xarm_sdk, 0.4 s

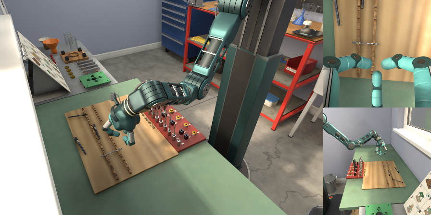R 602 51 120, 4 -28 -96, -88 45 -17, 19, tips 0 -19 137, 15 9 137, -15 8 136. Base. Camera 783 583 657, -44 -67 -60, -84 54 1
arm.set_servo_cartesian([601.6, 51.3, 119.7, -169.9, -13.1, -119.2])
arm.set_gripper_position(108)
arm.move_thumb(0.0, -18.9, 137.0)
arm.move_index(15.0, 8.6, 136.5)
arm.move_middle(-14.7, 8.5, 136.4)
base.move(0.0, 0.0, 0.0)

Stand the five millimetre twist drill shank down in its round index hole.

arm.set_servo_cartesian([640.5, 12.8, 80.0, -172.9, -12.2, -120.8])
arm.set_gripper_position(60)
arm.move_thumb(0.0, -16.3, 134.7)
arm.move_index(12.2, 7.4, 134.8)
arm.move_middle(-12.4, 7.2, 134.7)
